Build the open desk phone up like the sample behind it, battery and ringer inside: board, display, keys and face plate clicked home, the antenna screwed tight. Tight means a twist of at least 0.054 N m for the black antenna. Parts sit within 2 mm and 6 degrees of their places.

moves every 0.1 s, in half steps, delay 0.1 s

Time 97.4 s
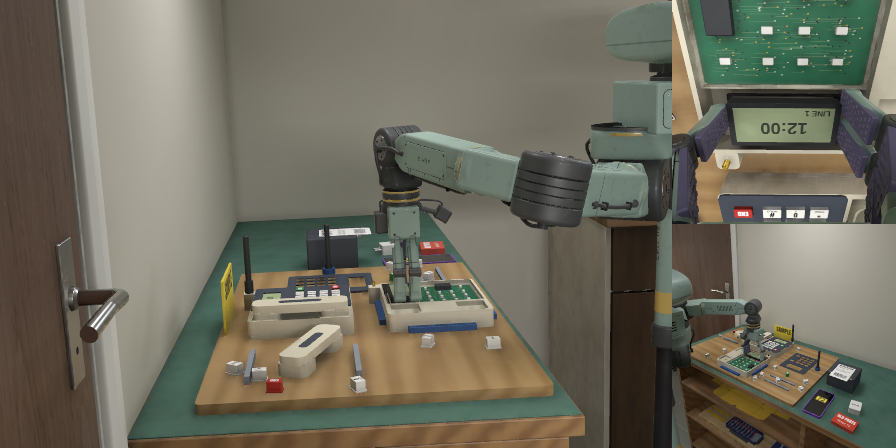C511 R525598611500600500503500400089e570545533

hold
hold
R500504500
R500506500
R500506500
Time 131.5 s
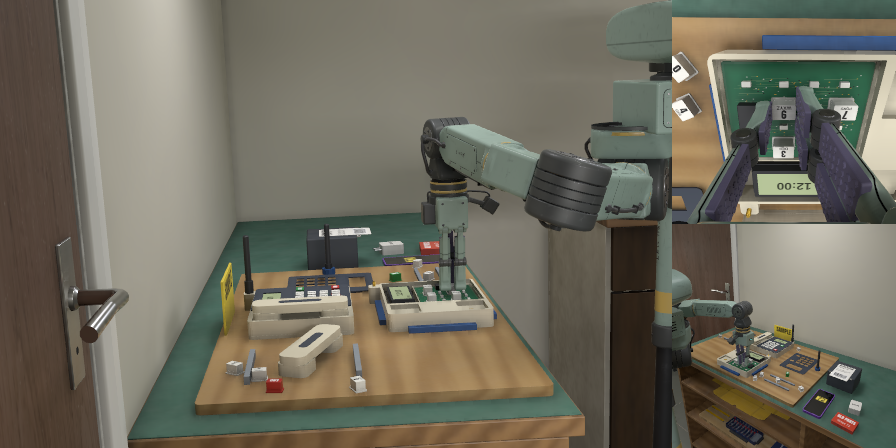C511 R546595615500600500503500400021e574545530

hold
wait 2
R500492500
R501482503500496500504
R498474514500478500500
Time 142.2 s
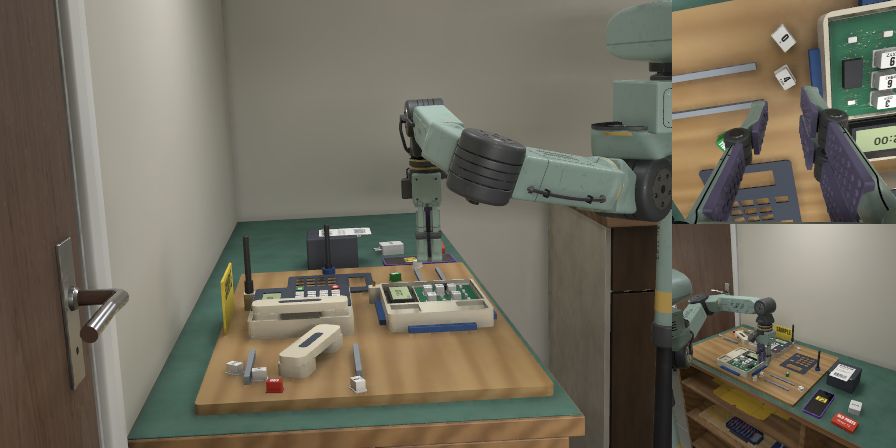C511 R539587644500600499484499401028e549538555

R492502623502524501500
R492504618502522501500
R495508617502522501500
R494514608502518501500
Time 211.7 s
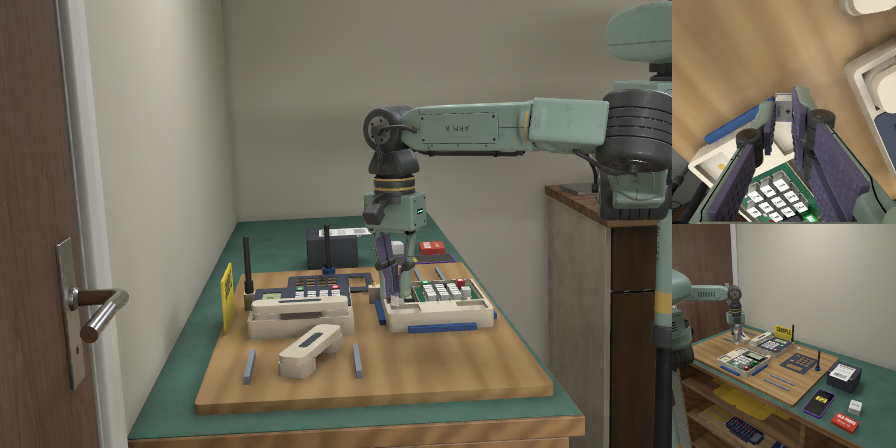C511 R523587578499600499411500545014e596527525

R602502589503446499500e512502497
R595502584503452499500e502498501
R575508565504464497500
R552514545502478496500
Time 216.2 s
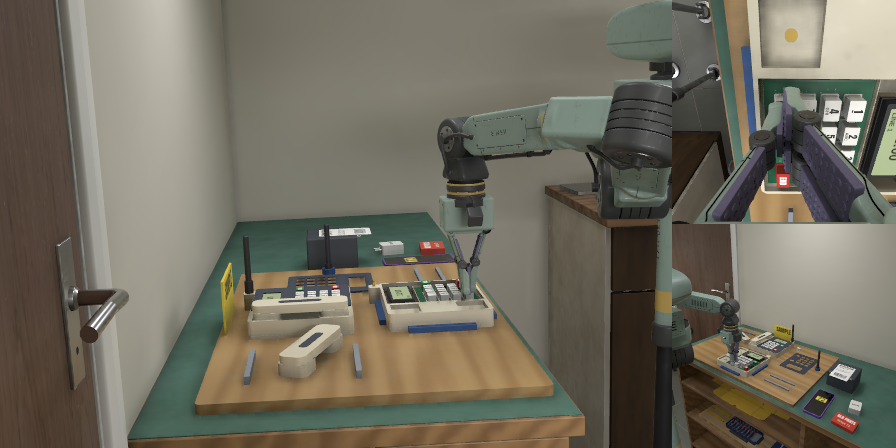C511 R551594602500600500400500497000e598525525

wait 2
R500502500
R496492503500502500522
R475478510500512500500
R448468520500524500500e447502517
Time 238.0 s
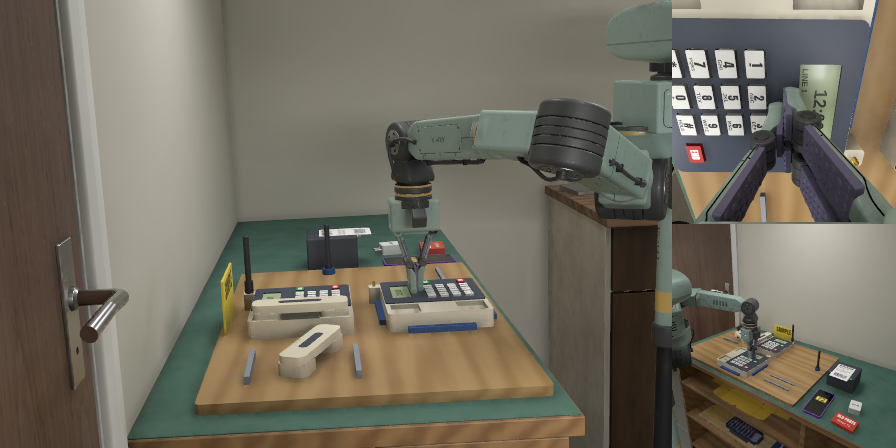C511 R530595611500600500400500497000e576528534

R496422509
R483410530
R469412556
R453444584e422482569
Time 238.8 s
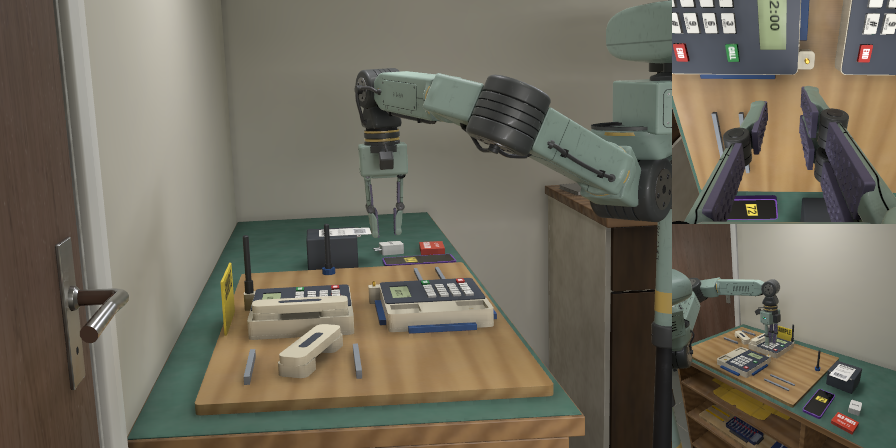C511 R516573637501600500400501497028e553521560

R435502617e436502614
R436502615e444506617
R436502614e452512619
R437502612
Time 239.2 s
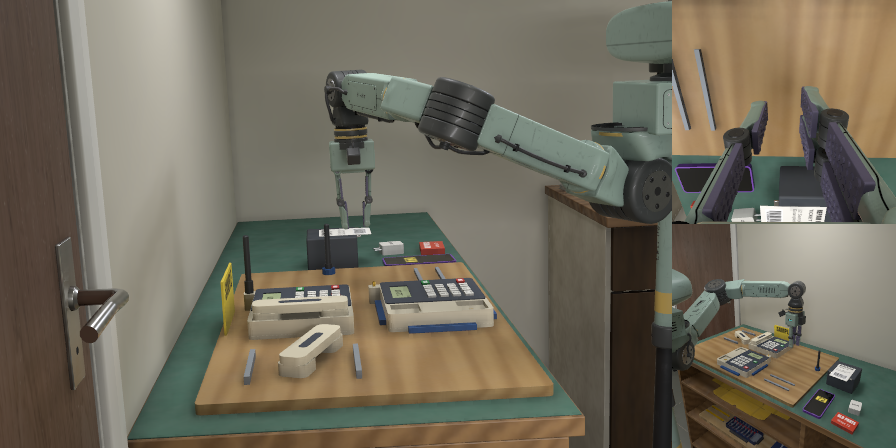C511 R502573662501600500400501497028e541522585

R439506604
R452512581
R470516554
R485512526
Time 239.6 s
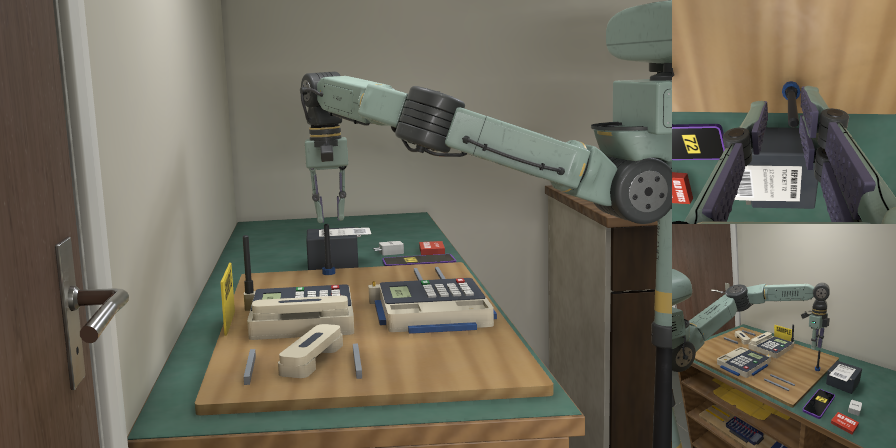C511 R492574680501600500400501497028e537525603

hold
hold
R498500499
R498502499
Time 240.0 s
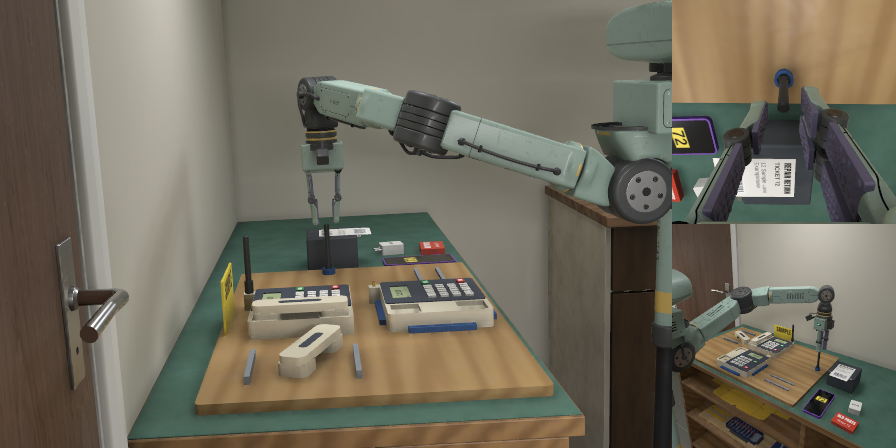C511 R491575683500600500400500497028e537526607

R500512500
R500522500
R500530500
R501532498
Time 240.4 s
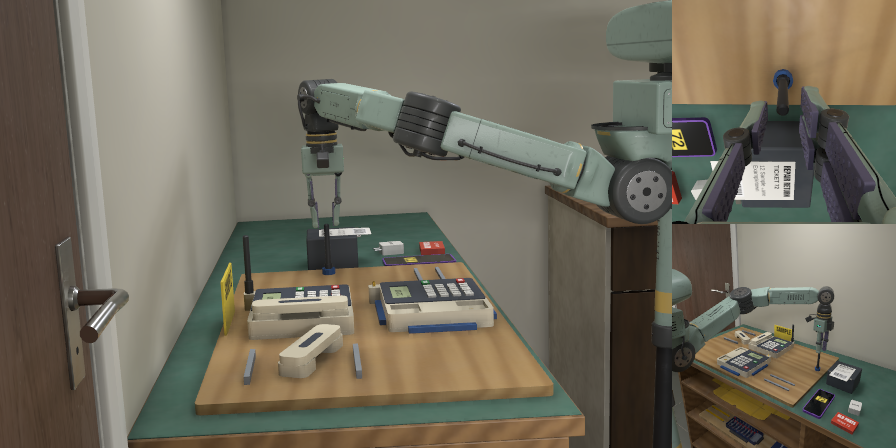C511 R490578683500600500400500497028e536527606

R501524498
R500512500
hold
R500502500500500500472
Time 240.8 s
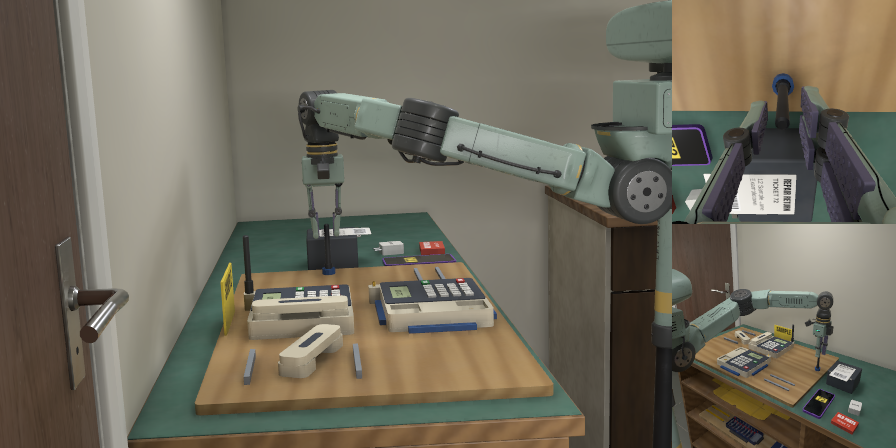C511 R490582683500600500400500497028e536529605

hold
hold
hold
hold
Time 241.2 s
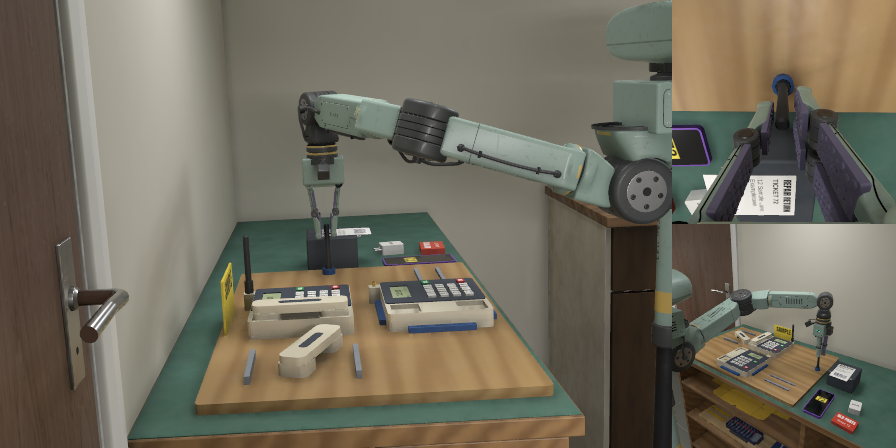C511 R490583683500600500400500497009e536529605

hold
hold
hold
hold
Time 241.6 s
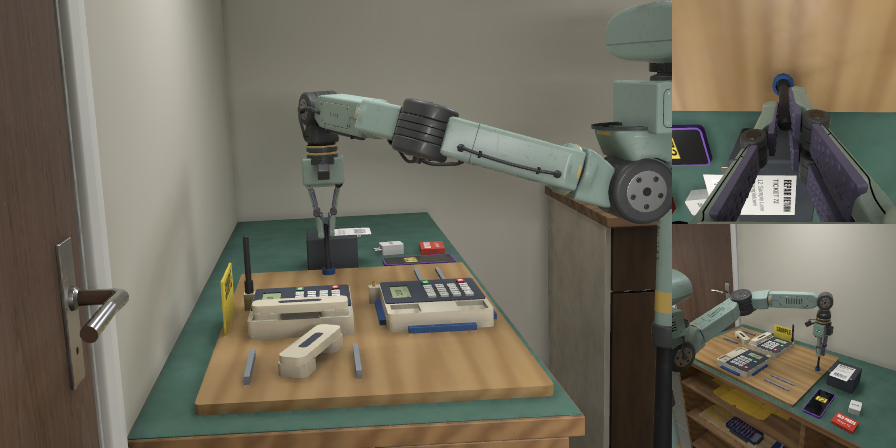C511 R491583683500600500400500497008e536529605

hold
R500494500
R500486500
R500476500
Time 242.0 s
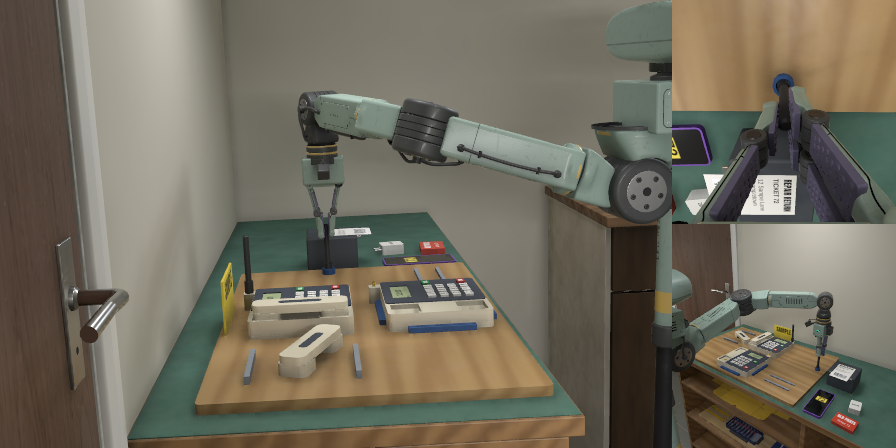C511 R491582683500600500400500497008e536529605

R502470496
R509464478
R518460453500496500500
R528466423500494500500
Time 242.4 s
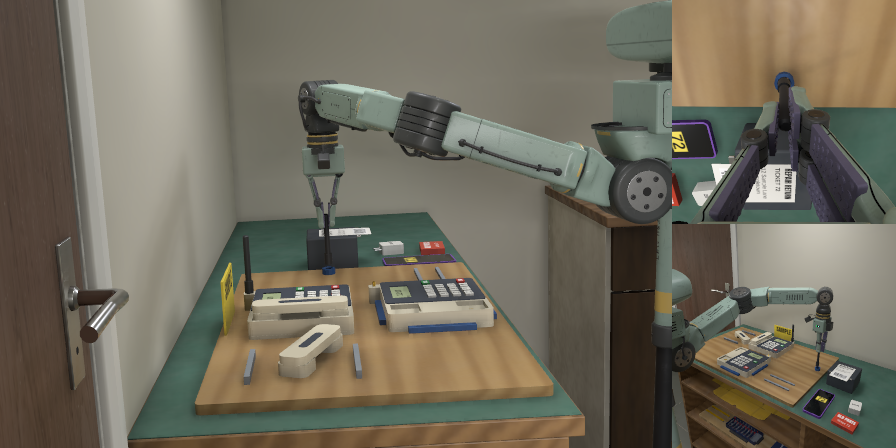C511 R491576682500600500400500497007e537526604

R538478398499492497500
R542490385499492497500
R543496383499492497500e540492384
R544498386499492497500e546498391
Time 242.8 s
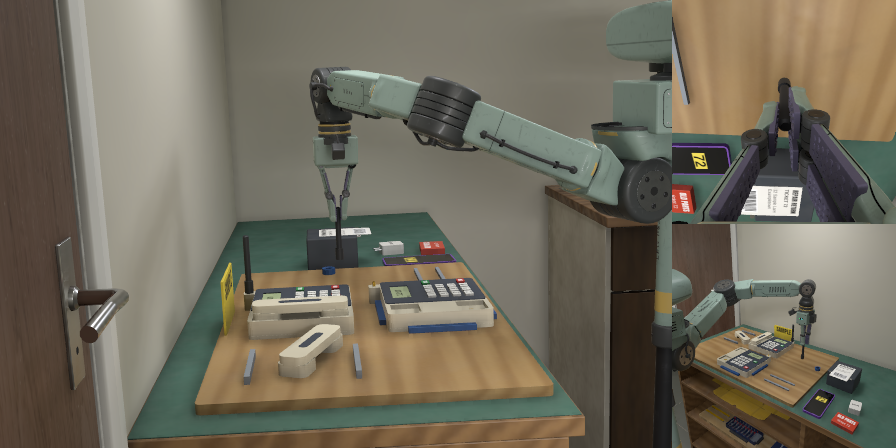C511 R500571658499600500400499491007e544520577

R544500386499490497500e555498395
R543500388499492497500e561498401
R539500397499494497500e560502413
R530500419499494497500
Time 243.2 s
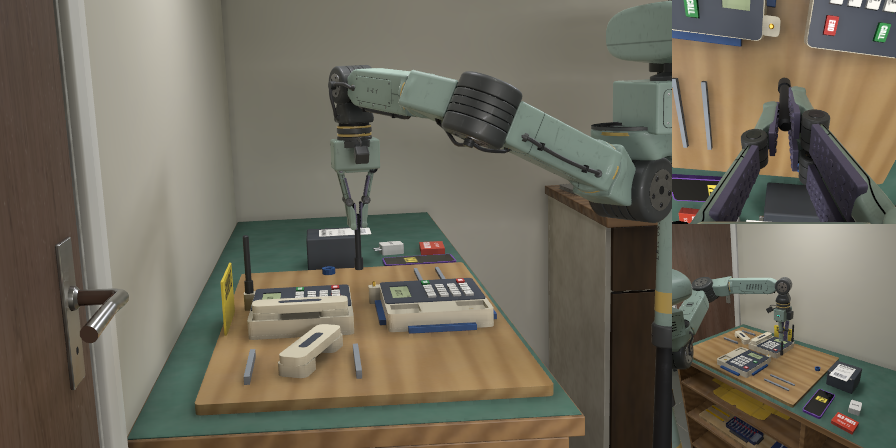C511 R507571637499600500401499485007e554520560

R521502443
R511502472
R504500491
hold
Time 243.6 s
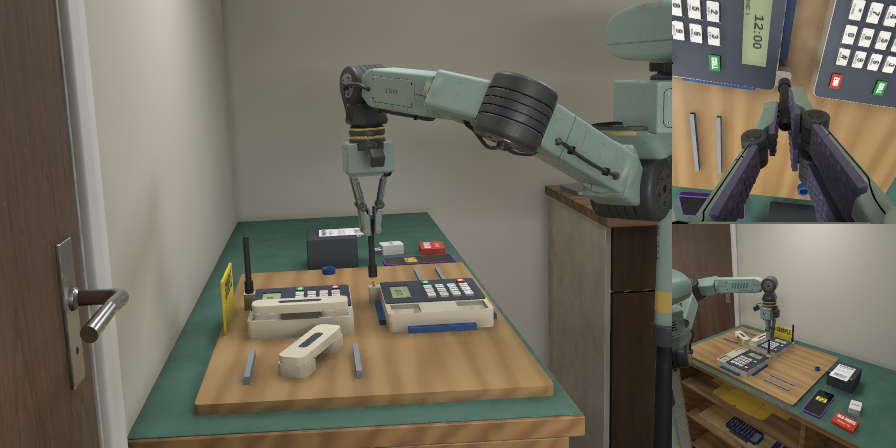C511 R512571624500600500401500483007e562520549

hold
R499510502
R499518502
R499518502
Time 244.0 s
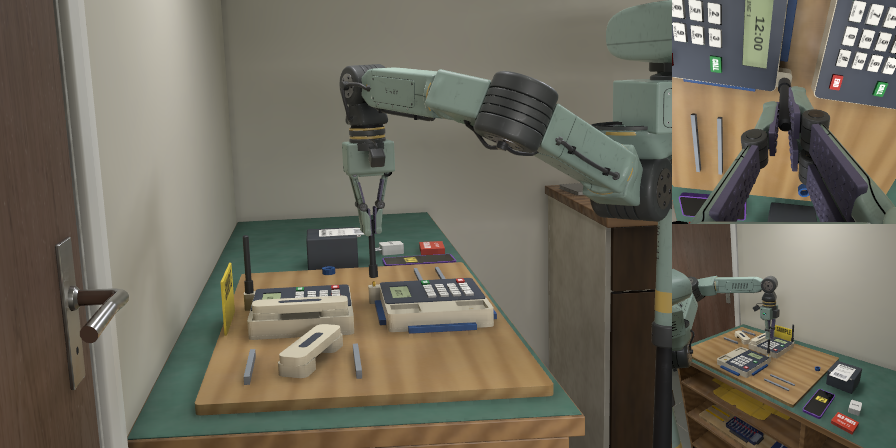C511 R512572624500600500401500483007e561521549

R500512500
hold
hold
hold
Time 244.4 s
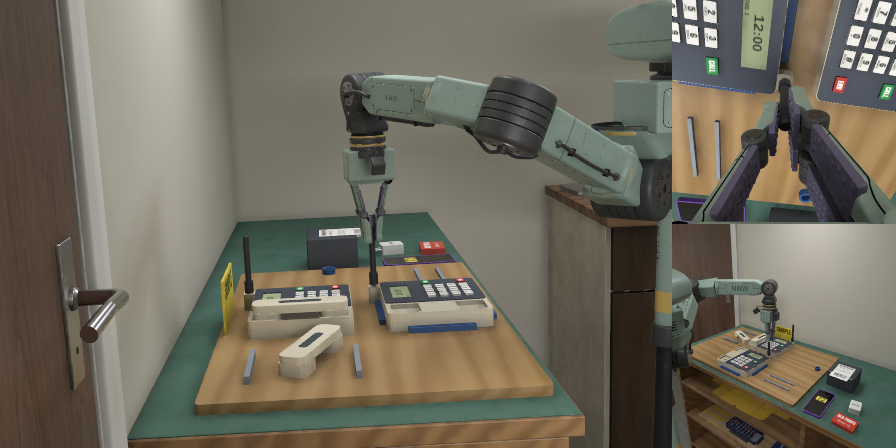C511 R512574624500600500401500483007e561521549

R499500502499530502500
R499500502499564502500
R499500502502594501500
R499500502502606501500e483546494
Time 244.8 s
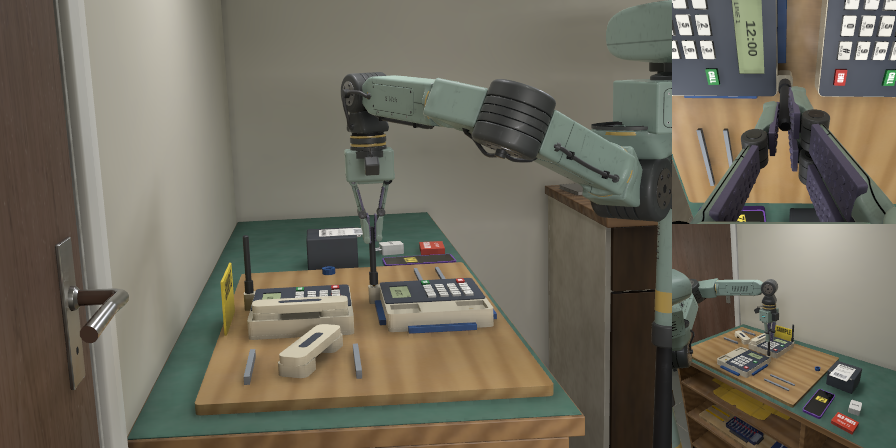C511 R512574624500600500401500513007e560525549

R499500502502586501500
R499500502502560501500
R499500502502544501500
R499500502502542501500
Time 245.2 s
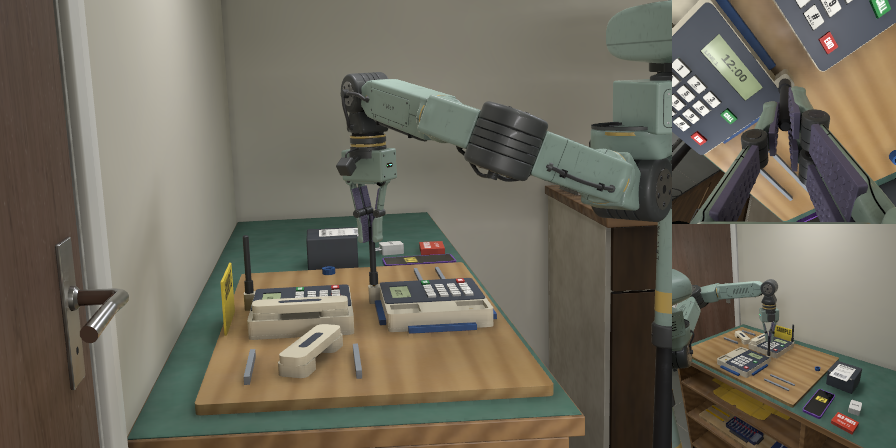C511 R512574624500600500421500561007e558530548

R499500502502542501500
R499500502502546501500
R499500502502572501500e503496499
R500500500502602501500
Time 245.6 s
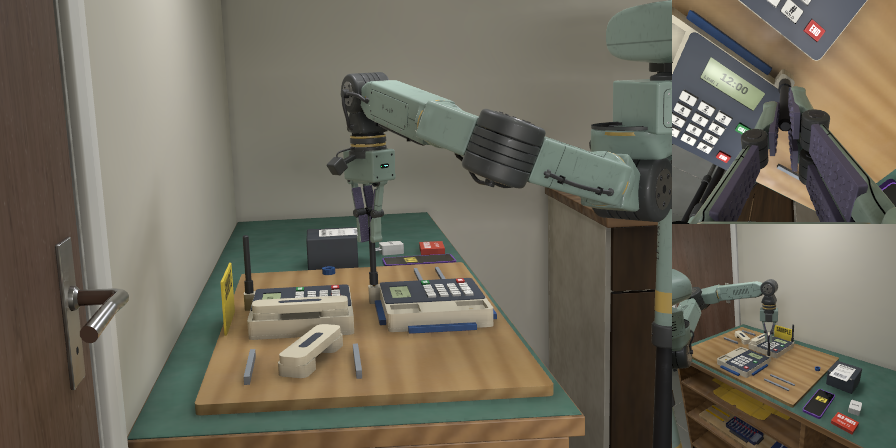C511 R512574624500600500443500582007e557533548

R500500500502616501500e503496499
R500500500500620500500
R500500500500618500500e503496499
R500500500501618498500e500500500
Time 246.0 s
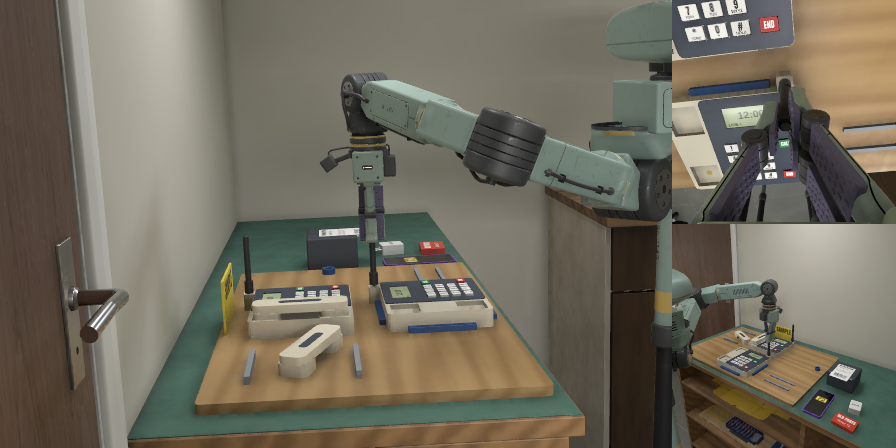C511 R512574624500600500530500595007e557532548

R500500500501620498500e505490498
R500500500500620500500e500500500
R500500500500618500500e501502498
R500500500500614500500e500500500
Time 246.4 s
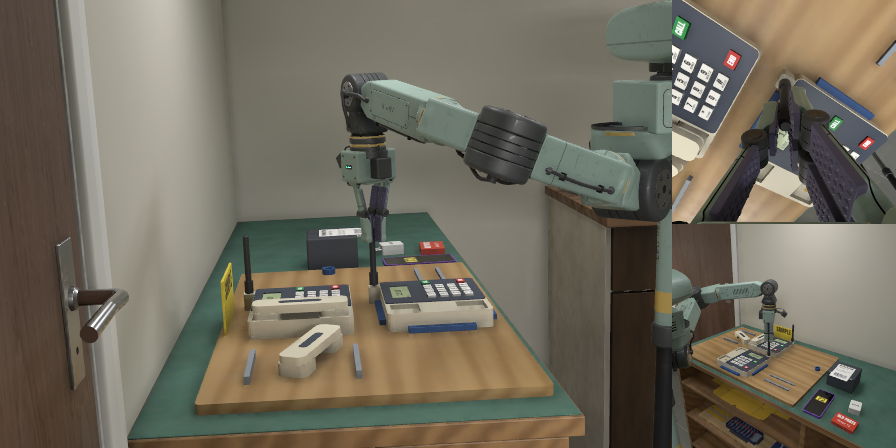C511 R512574624500600500593500537007e557532548

R501500498500588500500
R501500498500560500500
R501500498500542500500
R500500500500538500500e502494501
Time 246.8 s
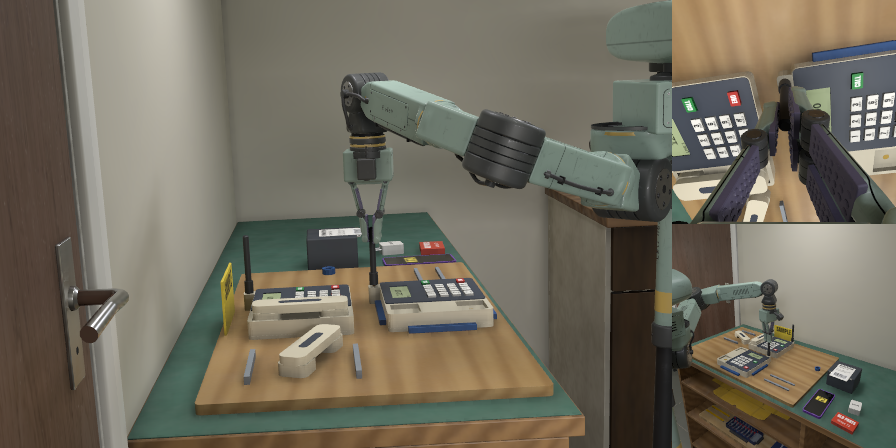C511 R512574624500600500598500480007e557534548

R500500500500538500500e508478502
R501500498500544500500
R498500499500572500500
R498500499498600499500e497500501
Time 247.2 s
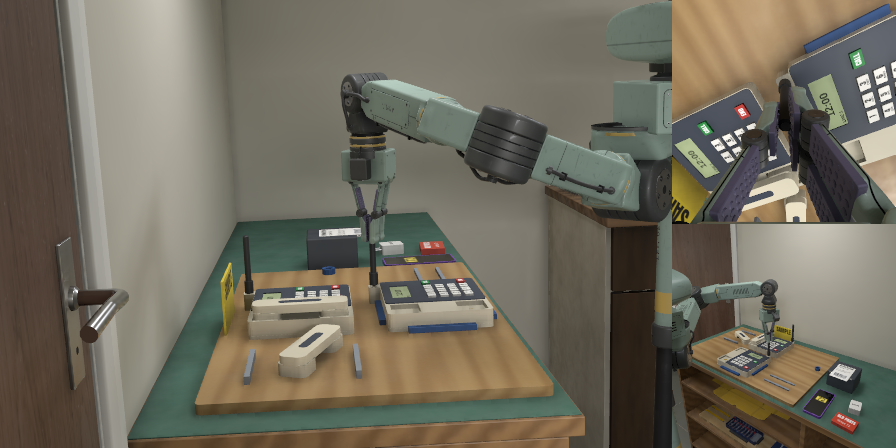C511 R512574624500600500589500454007e557531548

R498500499500616500500e499496502
R498500499500620500500e502494501
R498500499500618500500e499500502
R498500499500612500500
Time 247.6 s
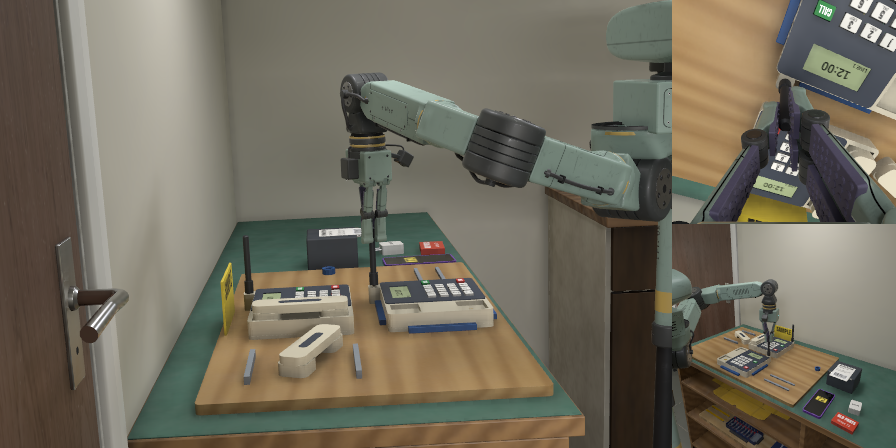C511 R512574624500600500519500402007e557532548

R498500499499586502500e499500502
R498500499500558500500e506482501
R497500501500544500500
R497500501499540502500
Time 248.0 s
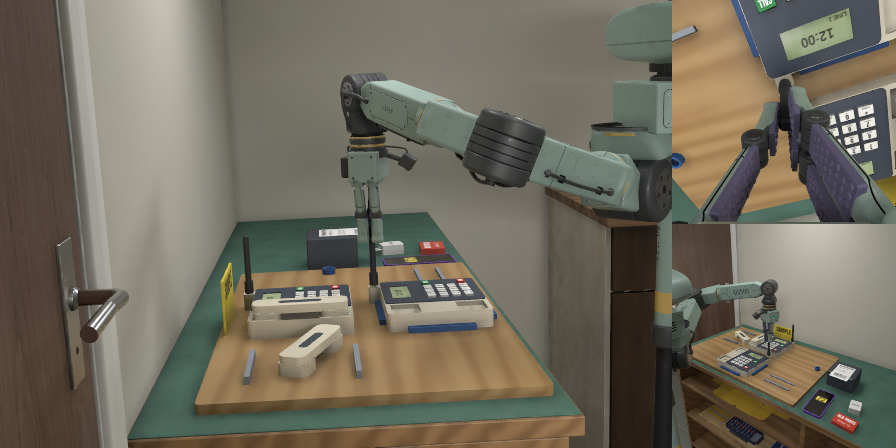C511 R512574624500600500466500406007e557532548

R497500501499538502500
R497500501500538500500
R497500501500542500500
R497500501499540502500
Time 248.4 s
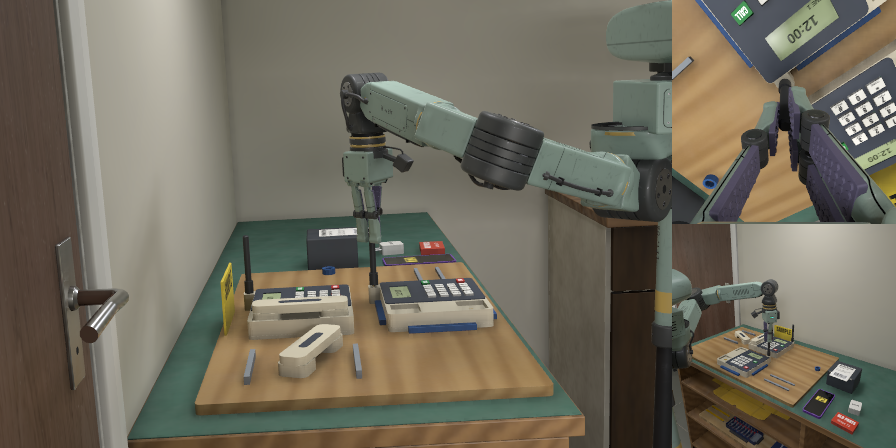C511 R512574624500600500440500420007e556534548

R497500501499526502500
hold
hold
R500500500500500500500
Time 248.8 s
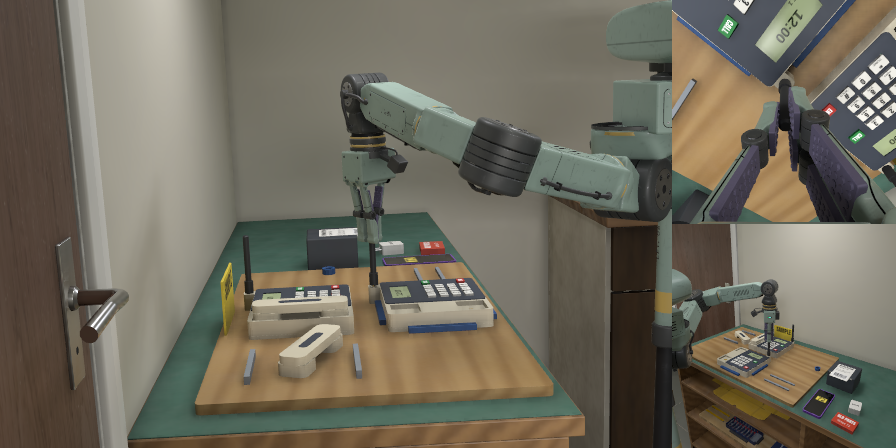C511 R512574624500600500425500434007e556535548

hold
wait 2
R500500500500500500510
hold
hold
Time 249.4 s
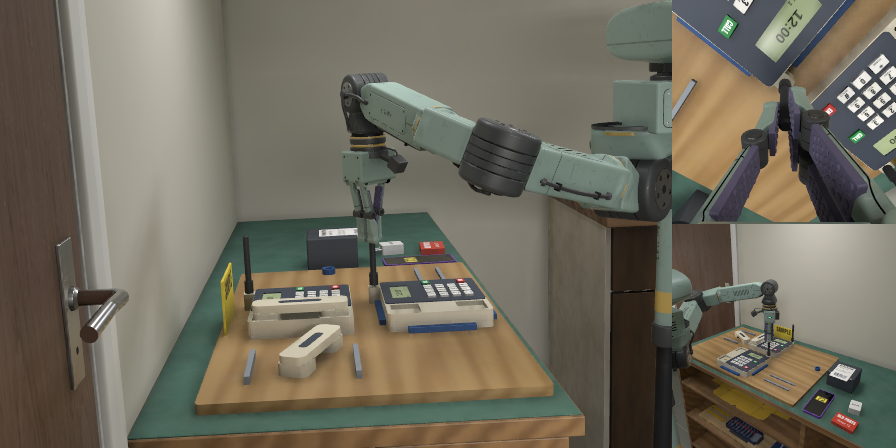C511 R513574624500600500425500434010e556535548

hold
R500500500500496500500
R497500501500462500500
R496500500500418500500
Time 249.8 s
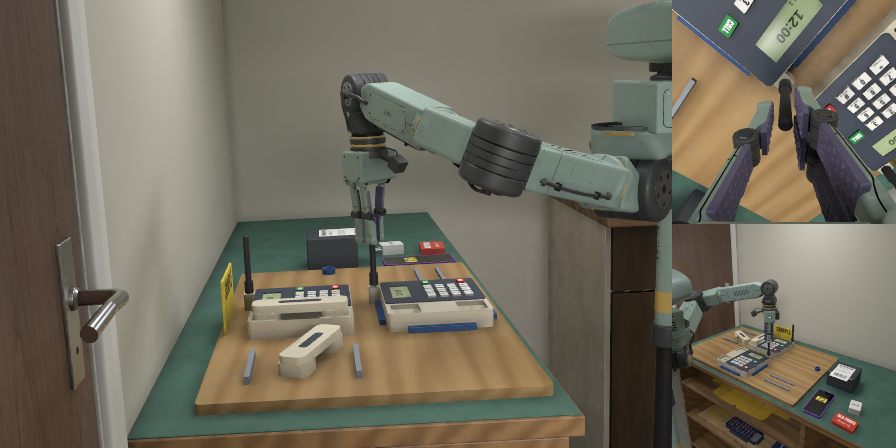C511 R512574624500600500433500426017e556534548

R498500499500396500500
R500500500500390500500
R501500498500388500500
R499500497500388500500e519456502
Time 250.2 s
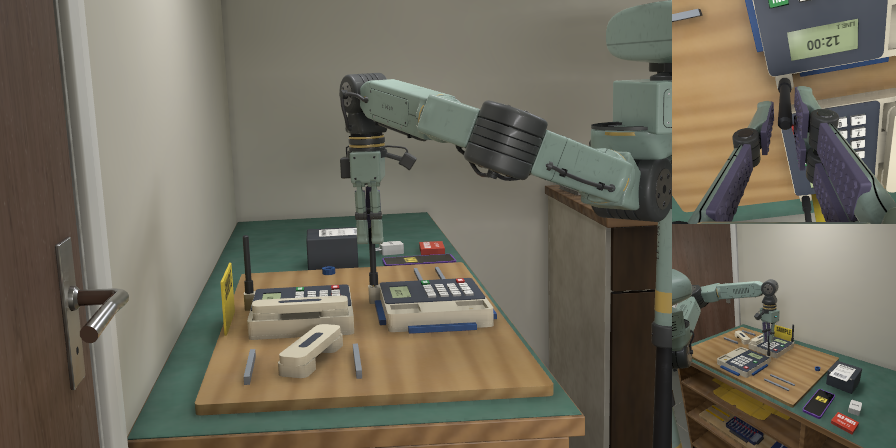C511 R512575624500600500506500400017e559528548

R499500497500388500500e514468502
R500500500500390500500e504492500
R500500500500388500500
R500500500500390500500e501500498
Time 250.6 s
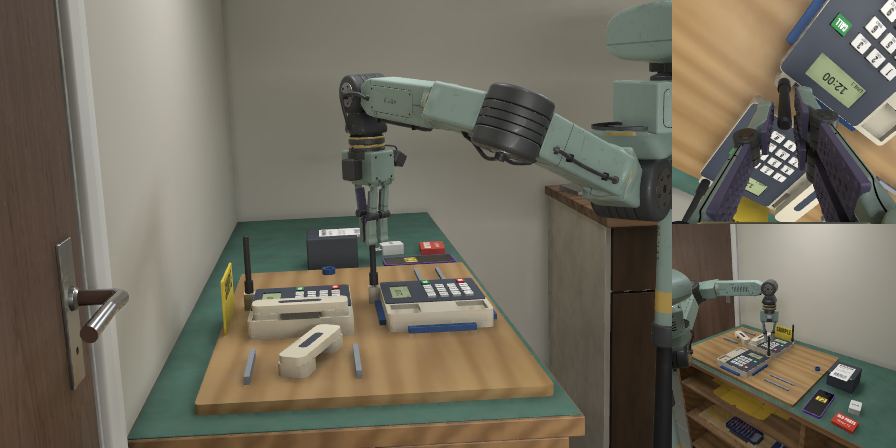C511 R512575624500600500570500428017e560524549

R503498499500388500500e501502498
R503500499500390500500e499508497
R501500498500390500500e503496499
R500500500500388500500e498506499
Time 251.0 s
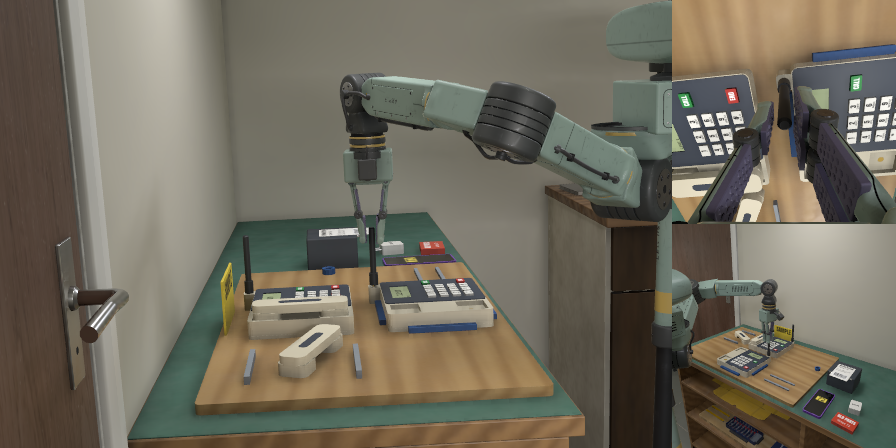C511 R512575624500600500600500502017e561523549

R500500500500388500500e500500500
R502502501500390500500e498506499
R502500501500388500500e502496501
R502500501500388500500e497504501
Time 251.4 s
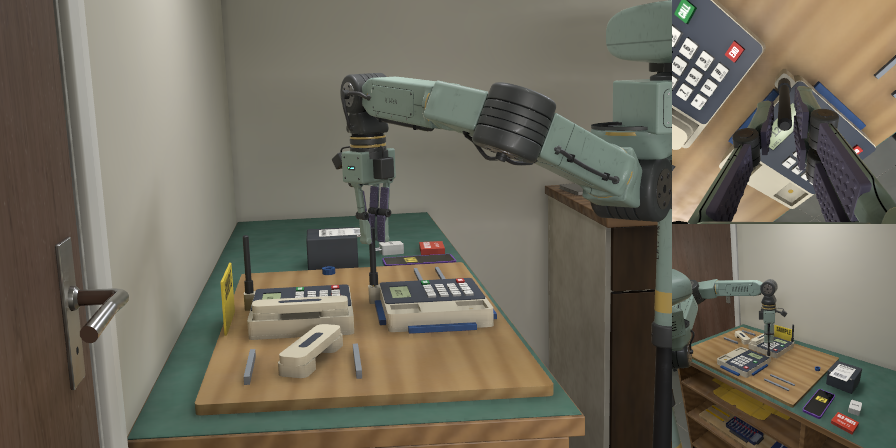C511 R512575624500600500567500575017e561524548

R500498500500388500500
R499500502500390500500e499498502
R500500500500388500500e499500502
R500502500500390500500e496508500
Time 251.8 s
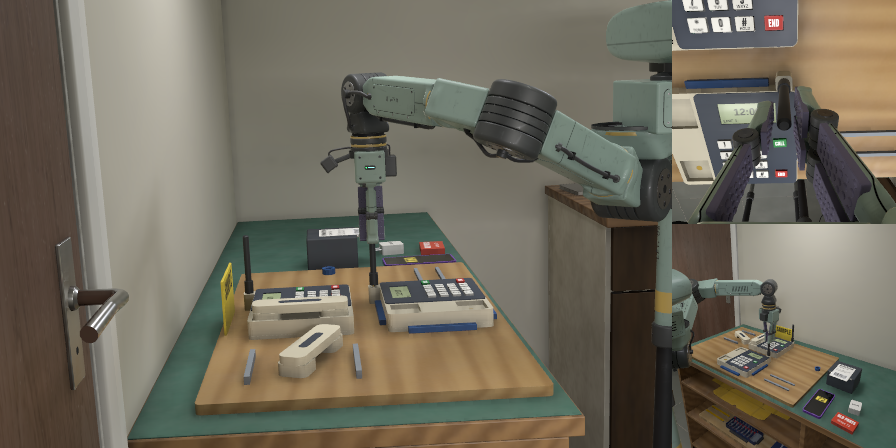C511 R512574624500600500490500600017e561523549

R500500500500390500500e499498502
R501500503500390500500e497504501
R499500502500390500500e499498502
R499500502500390500500e501494503
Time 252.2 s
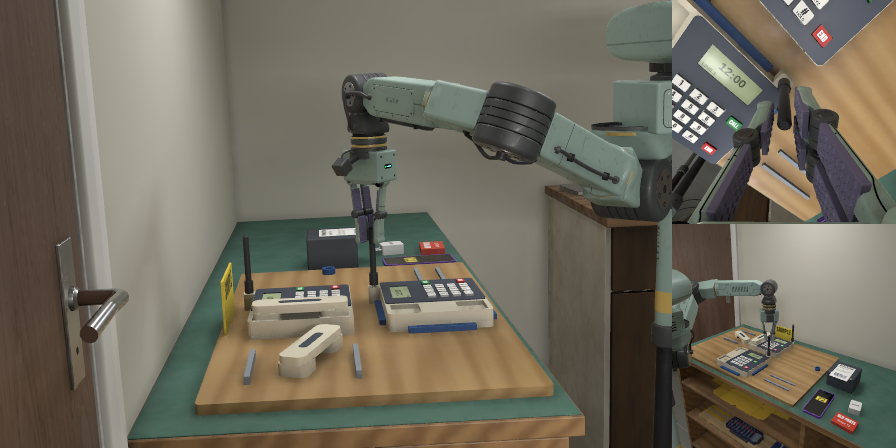C511 R513575624500600500421500561017e561523549

R498498499500388500500e499498502
R500500500501390498500
R500500500501426498500
R500500500500470500490
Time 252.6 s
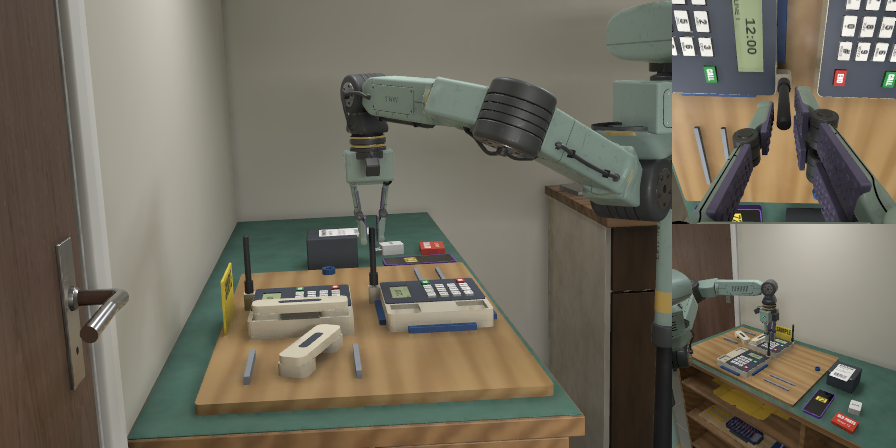C511 R512575624500600500401500488017e561522549

hold
R500500500500500500500
R500500500
hold
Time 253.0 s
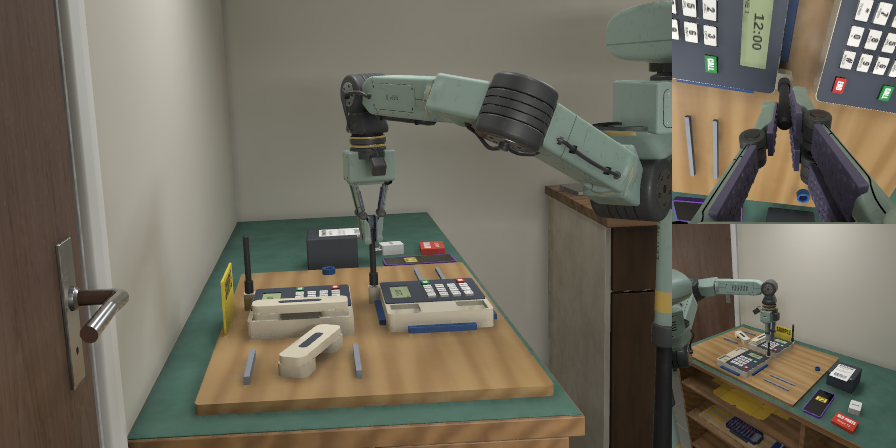C511 R512575624500600500402500481009e562520549

hold
R500500500500500500497
hold
hold
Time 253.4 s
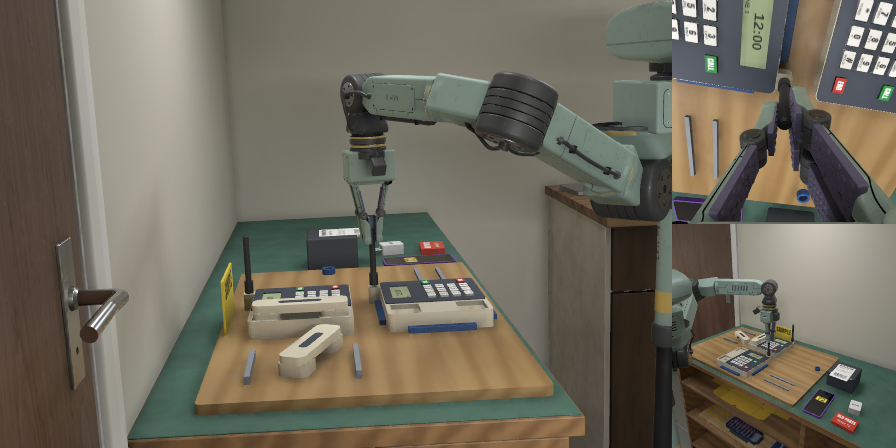C511 R512575625500600500402500481009e562520549

hold
hold
R500500500500532500500
R500500500500566500500
R500500500500592500500e485536495
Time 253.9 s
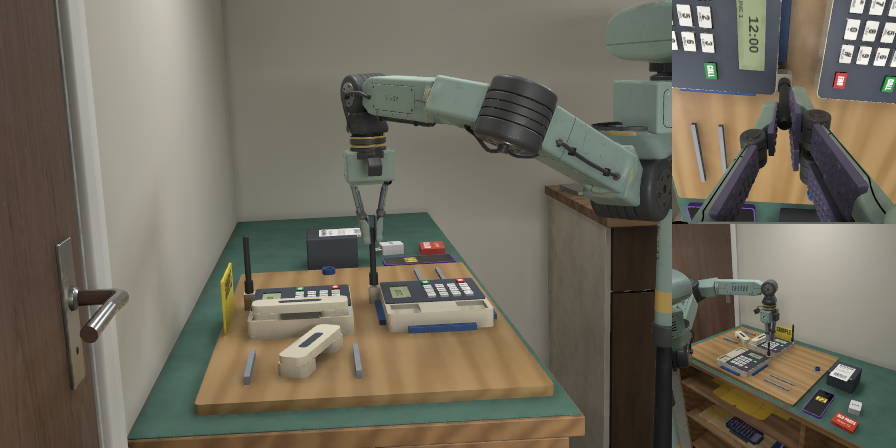C511 R512575624500600500400500505009e561523549

R501500498500608500500
R501500498500618500500
R500500500502614501500
R498500499502586501500e487534498
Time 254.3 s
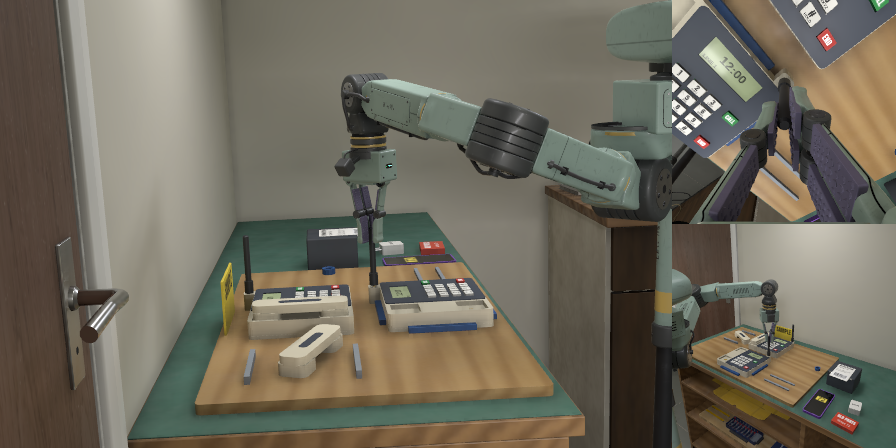C511 R513575624500600500428500569009e558529548

R498500499500558500500
R498500499500540500500e504490500
R498500499500538500500e510480498
R498500499500540500500
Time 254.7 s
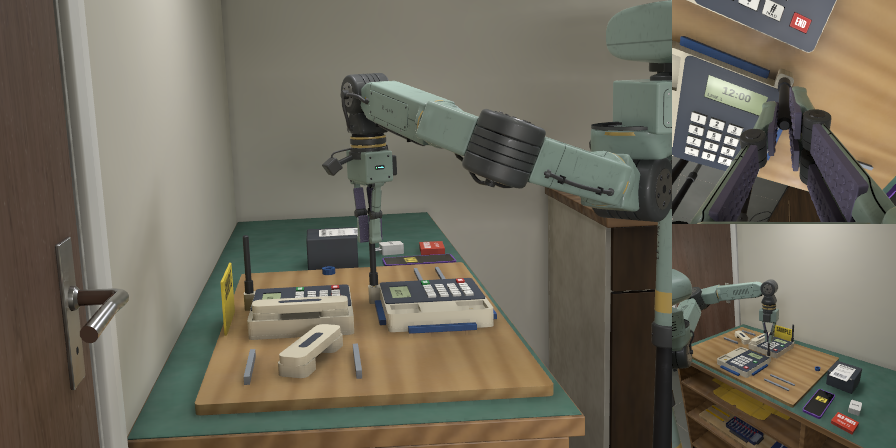C511 R513575624500600500464500593009e557532548

R498500499500544500500
R498500499502570501500e499506497
R498500499502594501500e503496499
R498500499499584502500
